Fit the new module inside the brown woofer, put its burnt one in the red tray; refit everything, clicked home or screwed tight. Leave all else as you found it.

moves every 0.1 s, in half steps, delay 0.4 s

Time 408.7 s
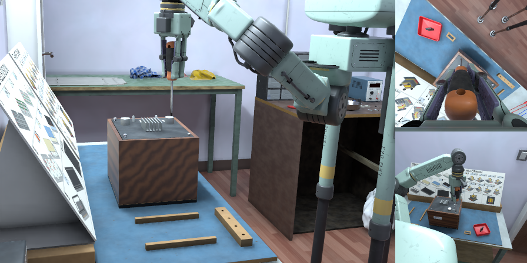C513 R486533564501600501571500429028e536511500

hold
R498502499497500501500
R500502500497506501500
R500502500499540502500e504494500
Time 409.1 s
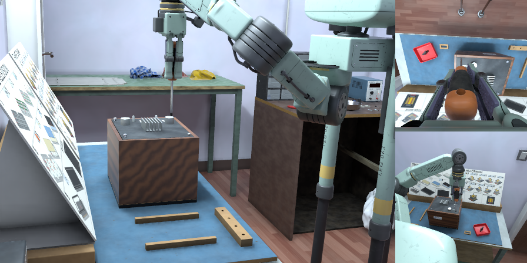C513 R486533564500600501532501405028e536511500

R499502502499576502500e500498500
R499502502499594502500e502496501
R499502502497598501500e492506503
R499502502499600502500e484520501
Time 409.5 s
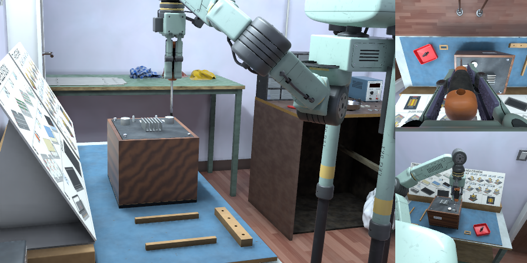C513 R486533565501600500526500403028e535512501

R499502502499592502500e486518502
R498502499499556502500
R498502499499522502500
hold
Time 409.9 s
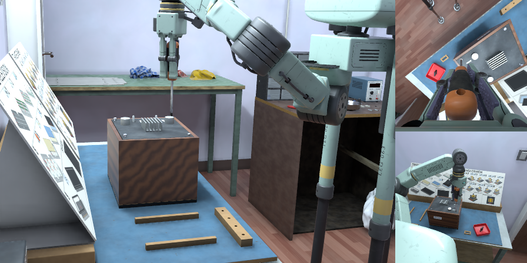C513 R486533565500600500459500409028e535512501

hold
R498498499499492502500
R498494499499486502500
R498490499499484502500
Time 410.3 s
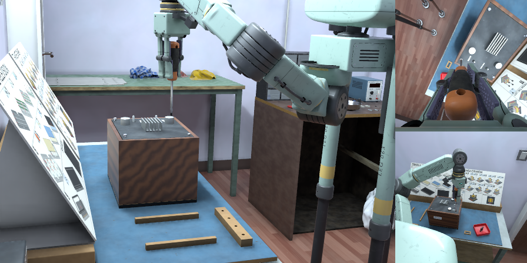C513 R486533565501600500430501429028e533515501

R500490500498480504500e512480502
R500494500499450502500e522470500
R499498497500416500500
R499500497500400500500
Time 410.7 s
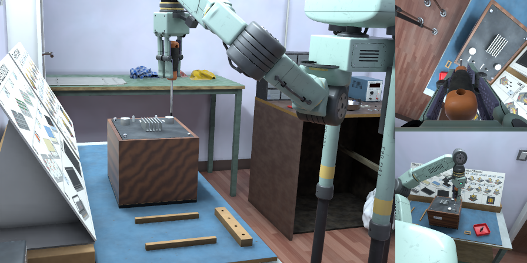C513 R486532565501600500434501425028e533514501

R499500497500396500500e540452505
R501498498502398501500e526472502
R502498496502398501500e508496497
R502500496500398500500e505498498
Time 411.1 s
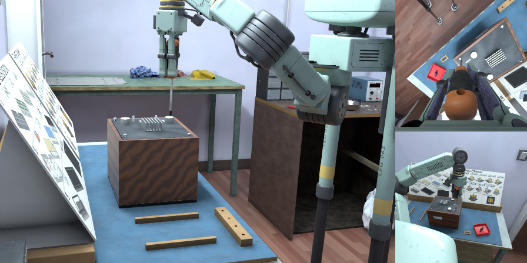C513 R486531565500600499473499404028e537508501

R501500498500402500500e501500498
R503500499500428500500e499502497
R501504498500460500500
R500508500500478500500
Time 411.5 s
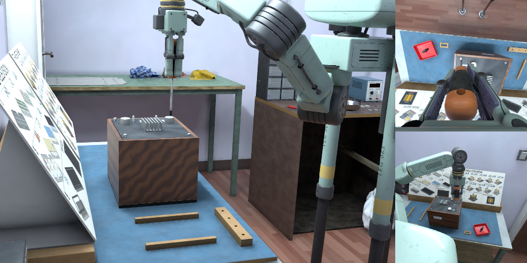C513 R486531564500600500546500411028e542502502

R500510500
R500506500500528500500
R498504499500568500500
R497504501498588499500e474530498
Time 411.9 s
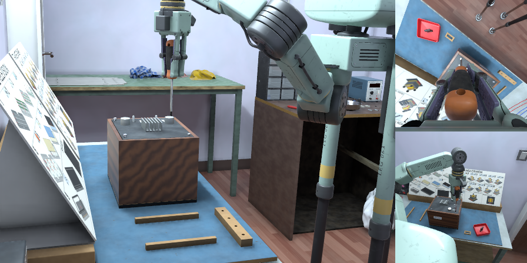C513 R486532564500600500581500441028e543502501

R497502501497592501500
R499502502499590502500e473532500
R497502501499590502500e484518501
R497502501500590500500e493508501
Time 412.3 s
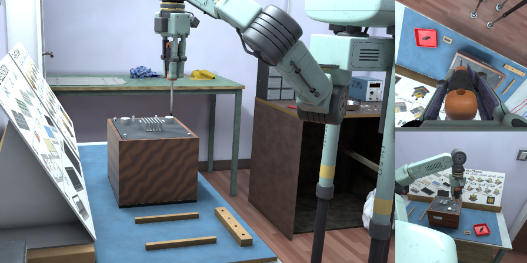C513 R486533564501600501553500415028e539507501

R499502502499586502500
R500502500499552502500
R498502499499520502500
hold
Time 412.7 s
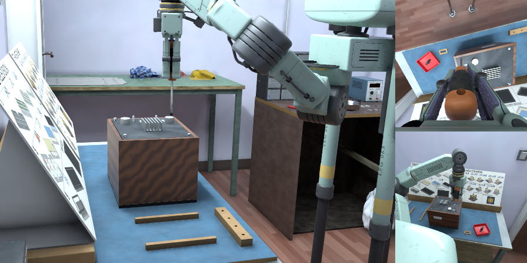C513 R486533565501600500497501400028e536511501

hold
R498498499499492502500
R498494499499486502500
R498492499499486502500
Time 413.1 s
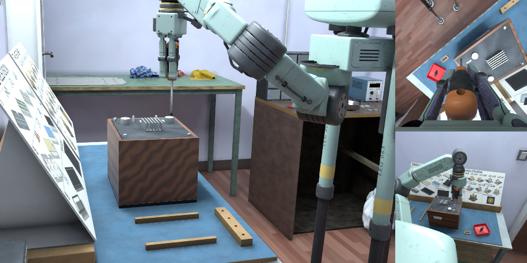C513 R486533565501600500465501406028e533514501

R500492500499480502500
R501494498499448502500
R501496498500416500500e535456502
R501498498500402500500
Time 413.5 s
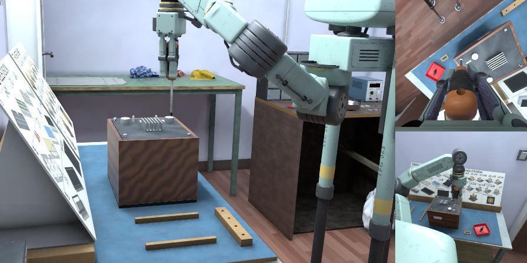C513 R485532565500600500472500404028e534513501

R501500498500396500500
R502500496500398500500e520480501
R502500496500398500500e505498498
R501500498500396500500e501502498
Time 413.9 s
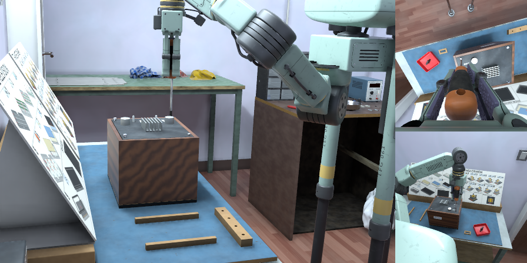C513 R486532565500600500515500401028e538508501

R503500499500402500500e501502498
R503500499500432500500
R500502500500462500500
R500506500500478500500e500504496
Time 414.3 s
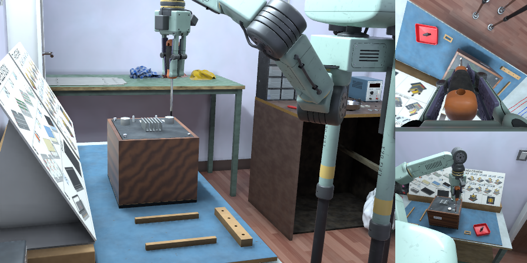C513 R486532564500600500579500439028e543502502

R500510500
R500508500500528500500
R498504499500568500500
R497502501500586500500
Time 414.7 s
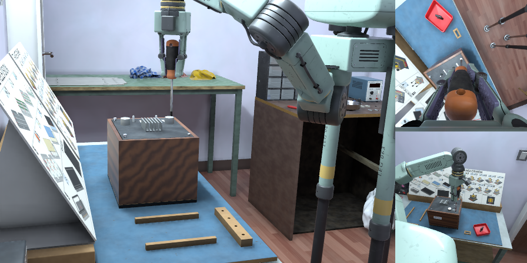C513 R486532564500600500598500479028e544501502

R497502501500590500500
R497502501499592502500e484520501
R497502501499594502500e493508501
R497502501499594502500e499498502
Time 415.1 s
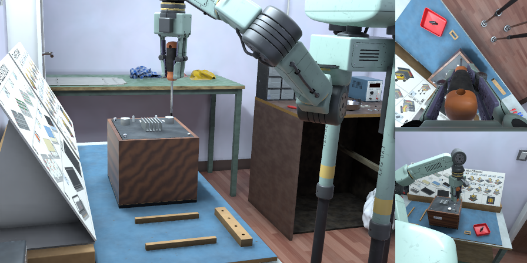C513 R486533564500600501584500446028e538508500

R497502501497586501500e499496502
R500502500499552502500
hold
hold
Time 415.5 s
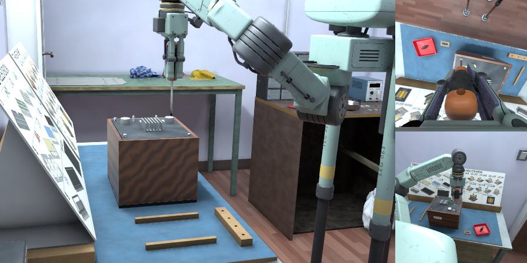C513 R486533564501600501531500405028e536511500

R498502499
R498502499497504501500
R498502499497532501500e501496503
R497502501499560502500e504492502
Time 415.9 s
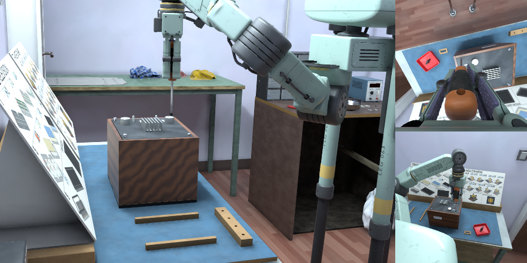C513 R486533565500600501508501400028e536512500

R499502502499574502500
R499502502499578502500e486518502
R500502500499578502500e490514502
R500502500499572502500e496506500
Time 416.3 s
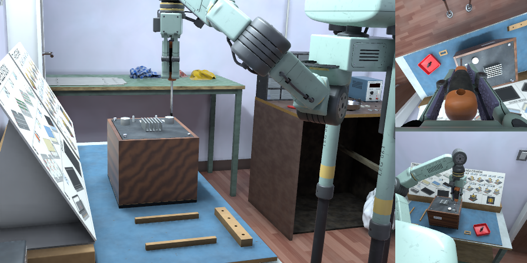C513 R486533565501600500492500400028e535512501

R500502500499546502500
hold
hold
hold
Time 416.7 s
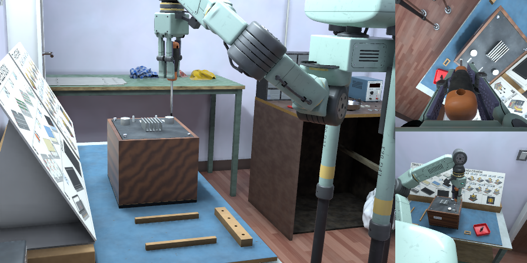C513 R486533565501600500440501420028e533514501

R498498499499494502500
R498494499499488502500
R498492499499484502500
R498490499499478502500
R500494500500450500500e521468502
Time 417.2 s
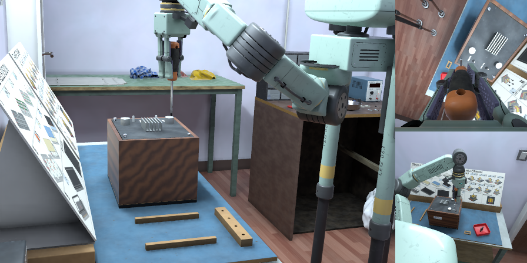C513 R486533565501600500429501429028e533515501

R501498498500418500500
R499500497500402500500
R499500497500396500500
R499498497500396500500e525472504
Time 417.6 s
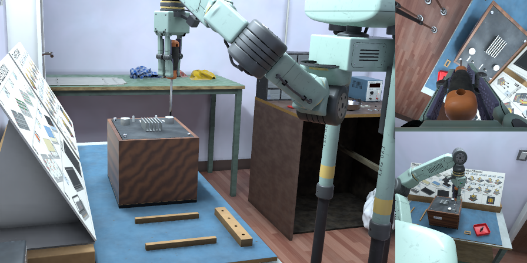C513 R486532565500600500438500422028e534513501

R502498496500398500500e509494500
R502500496500398500500e507496499
R501500498500404500500e501502498
R503500499500430500500
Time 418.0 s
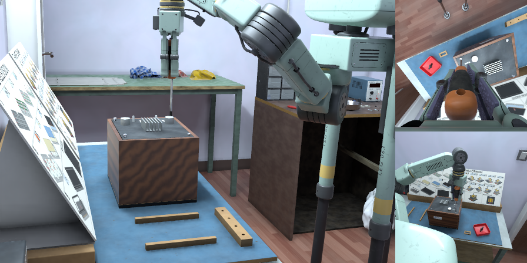C513 R486532565500600500500500400028e541504502

R500504500500460500500e504500497
R500508500500478500500
R500510500500492500500
R500506500500528500500
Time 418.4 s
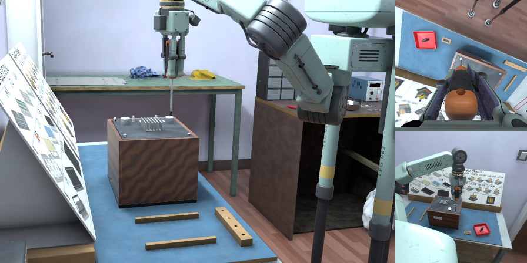C513 R486532564500600500568500427028e543502502

R500504500500564500500
R497504501498584499500e477526497
R497502501498586499500
R499502502499586502500
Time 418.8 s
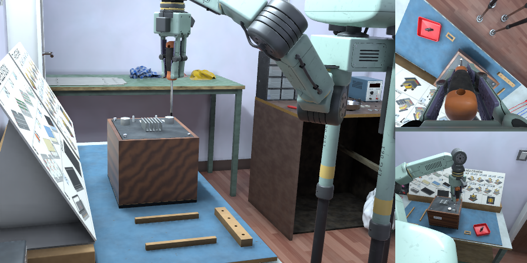C513 R486533564500600500580500441028e542503501

R499502502499588502500e485520499
R498502499500588500500e496506500
R500502500499580502500
R500502500499550502500
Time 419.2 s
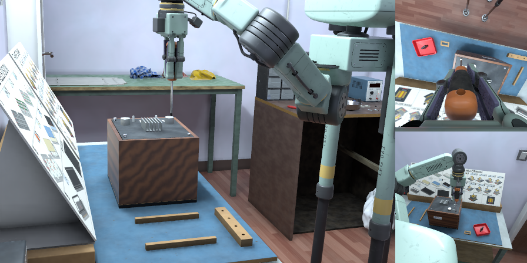C513 R486533565501600500533500406028e536510501

hold
R498502499
R498502499497500501500
hold
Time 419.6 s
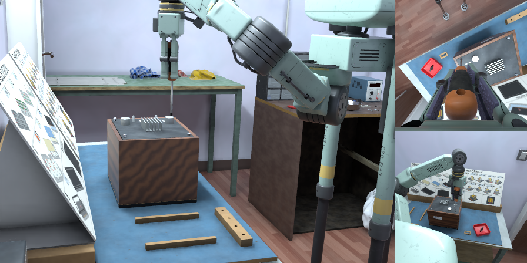C513 R486533565500600500475501403028e534513501

hold
R498498499499494502500
R498494499499488502500
R498492499499484502500
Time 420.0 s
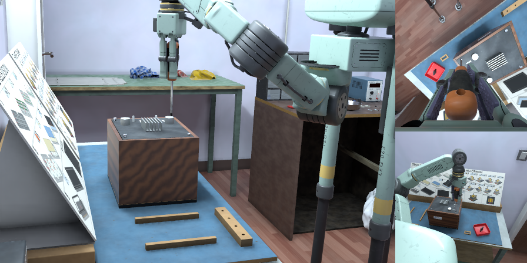C513 R486533565501600500471501404028e534513501

R501490498499478502500
R501494498499450502500
R501498498500418500500e532458503
R501500498500400500500
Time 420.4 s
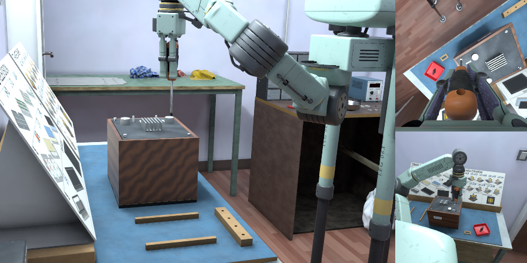C513 R486533565501600500475501403028e534513501

R501498498500398500500e528468503
R502498496500398500500e519480503
R501500498500398500500e507494499
R503500499500400500500e499504497
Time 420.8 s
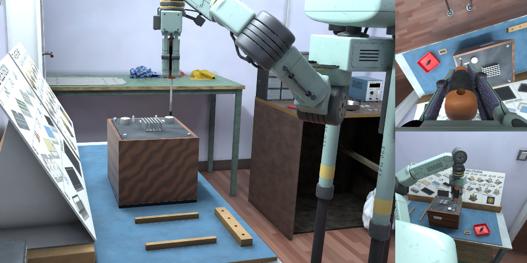C513 R486532564500600500520500402028e541504501

R503500499500404500500e504500497
R503500499500430500500
R502502501500458500500e501502498
R500508500500478500500
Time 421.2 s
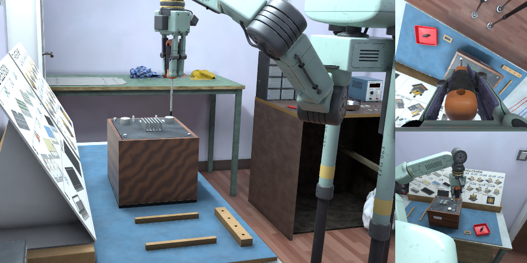C513 R486532564500600500577500436028e543502502

R500510500
R500506500500528500500
R500504500500566500500
R498504499500586500500
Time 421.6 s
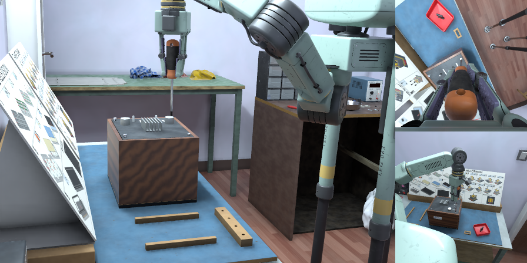C513 R486532564500600500599500483028e543502501

R497502501500590500500
R497502501500588500500e483516502
R497502501498588499500e490508502
R497502501500590500500e497500501
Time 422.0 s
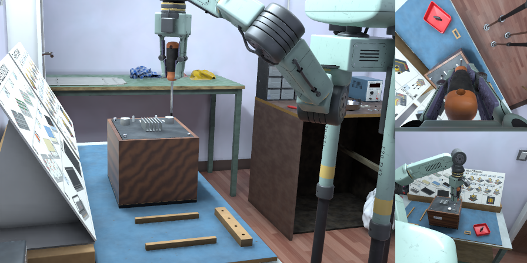C513 R486533564500600500594500466028e541506500

R497502501500582500500e496502503
R500502500499552502500
R500502500
hold
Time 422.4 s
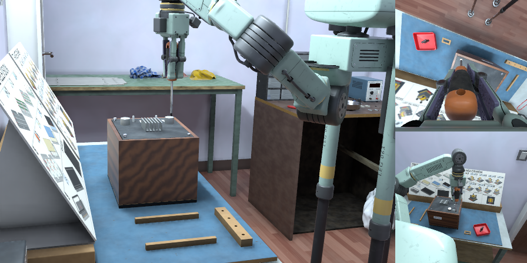C513 R486533564500600500546500411028e536511500

hold
R498502499498534499500e506488501
R499502502497570501500
R499502502499586502500e500500500
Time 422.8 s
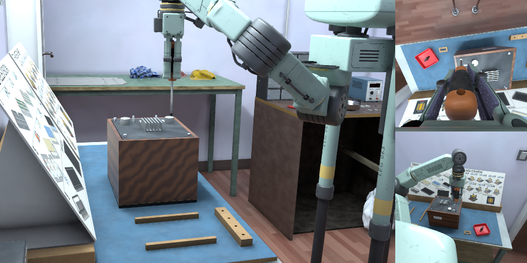C513 R486533565500600500516500401028e535512500

R499502502499586502500e497502501
R500502500500584500500
R500502500499578502500e488516501
R500502500499550502500
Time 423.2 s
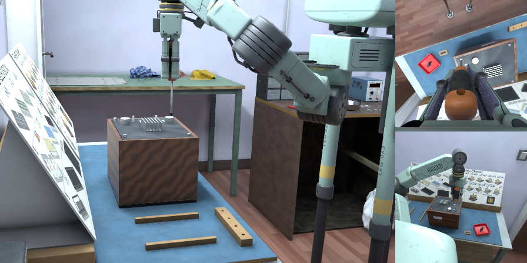C513 R486533565500600500492500400028e535512501

hold
hold
hold
R498498499497494501500
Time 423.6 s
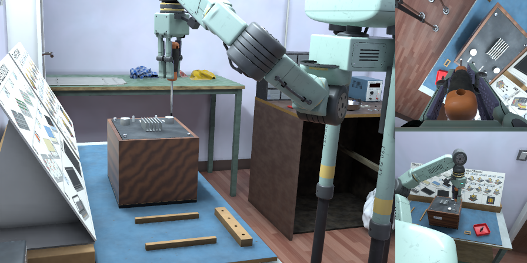C513 R486533565501600501432501427028e533514501

R498494499497488501500
R498492499499486502500
R498490499499478502500
R500494500500448500500
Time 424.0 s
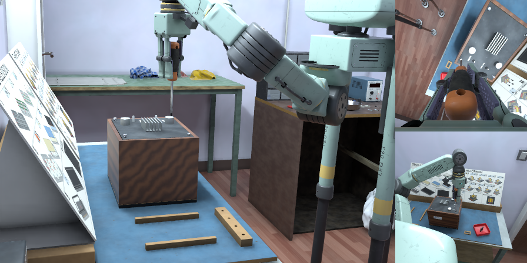C513 R486533565500600500430500429028e533515501

R501498498500416500500e533458501
R500500496500400500500
R500498496500396500500
R499498497500396500500e523474503
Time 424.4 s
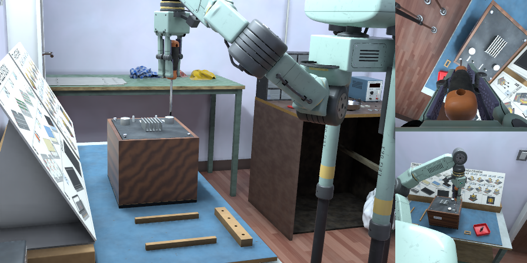C513 R486532565500600500438500422028e534512501

R501500498500398500500e507494499
R501500498500396500500e505496498
R501500498500402500500e502502496
R503500499500432500500e499504497
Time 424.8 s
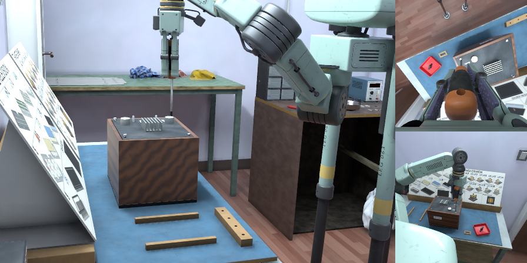C513 R486532564500600499510499400028e542502502

R500504500500460500500
R500506500500478500500
R500508500
R500506500500526500500
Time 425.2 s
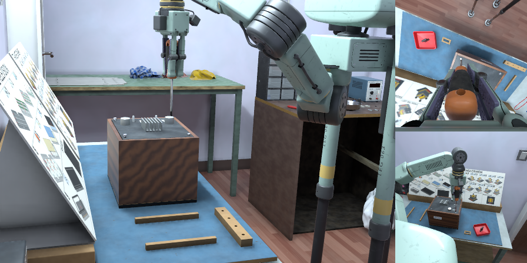C513 R486532564501600500573500431028e542503501

R500504500500566500500
R499502502500584500500e477528497
R499502502500588500500
R499502502500590500500
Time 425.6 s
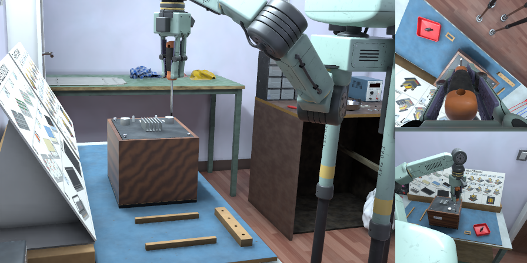C513 R486533564500600500580500440028e542503501

R499502502498588499500e484518501
R499502502500590500500e493506501
R500502500499586502500
R500502500499552502500
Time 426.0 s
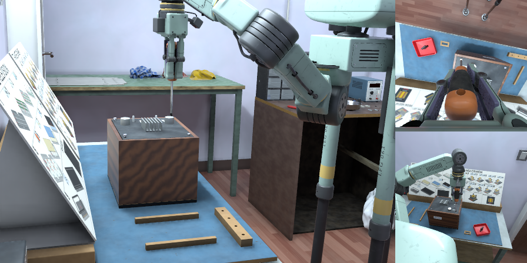C513 R486533564500600500539500408028e538509500

R498502499498520499500
hold
hold
R500502500499544502500e510490498
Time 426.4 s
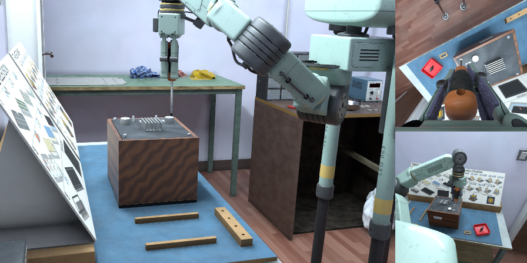C513 R486533565500600500477500403028e535513501

R500502500499580502500e500500500
R500502500499562502500
hold
hold
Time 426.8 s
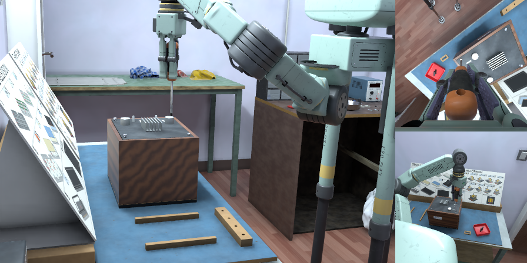C513 R486533565501600500469500405028e534514501

hold
R498500499497494501500
R498498499497486501500
R500492500497486501500
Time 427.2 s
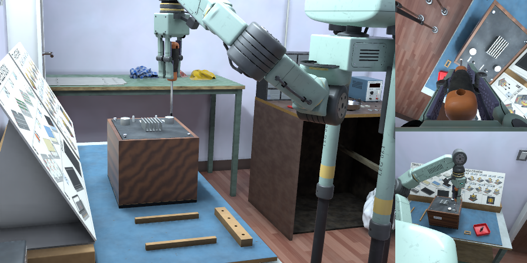C513 R486533565501600501436501423028e533514501

R500484500499490502500
R500480500499476502500
R499480497500452500500
R499484497500422500500e530454507
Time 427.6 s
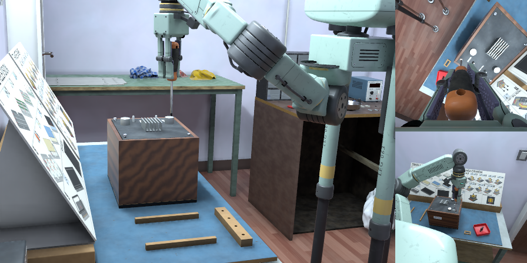C513 R486533565501600500441501419028e533514501

R499488497500400500500e541444508
R495492497499392502500e536452509
R490496497500390500500e516476508
R487500495500390500500e497498505
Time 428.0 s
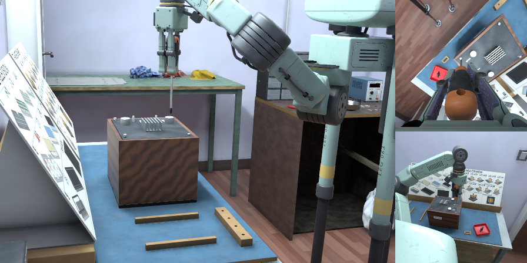C513 R486529565500600500472500404028e537507502

R482500495500390500500e489508503
R479498493500388500500e492498507
R476500494500390500500e492498507
R471500494499390502500e485504508
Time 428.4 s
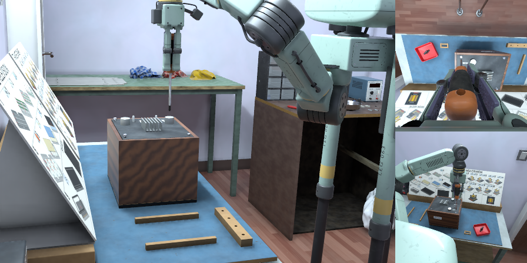C513 R484528564501600500550499413028e541501504

R470500493499390502500e486502509
R468500492500390500500e484504510
R466498491500390500500e486500513
R464500491500388500500e484500514
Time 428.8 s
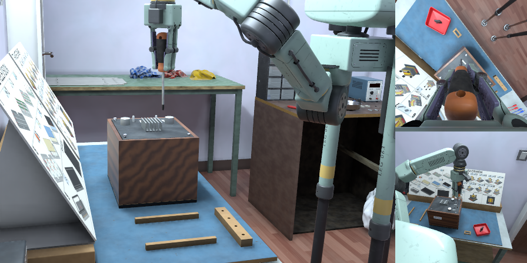C513 R479528563501600500595499468028e540501505

R463500492499390502500e485496515
R464500491499390502500e484500514
R463498488499390502500e485498515
R463500488500390500500e484502514
